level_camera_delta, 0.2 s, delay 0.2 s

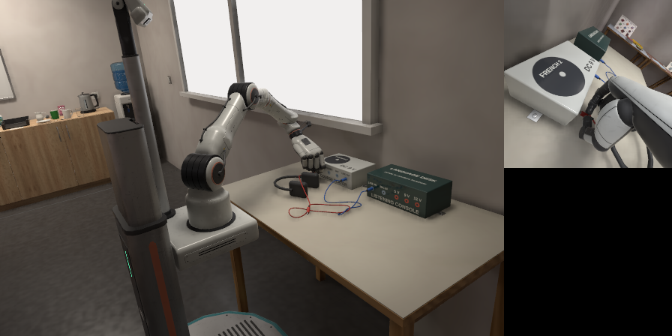R 234 625 1586, 6 100 4, 51 0 -86, 0, tips 26 54 154, 27 78 156, 9 64 89, -14 61 79, -31 60 72. Base. Camera 660, -4 34 94, 99 10 0

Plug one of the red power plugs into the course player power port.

R505500505500503500500t504523488i503479487m500500500r500500500l501500500
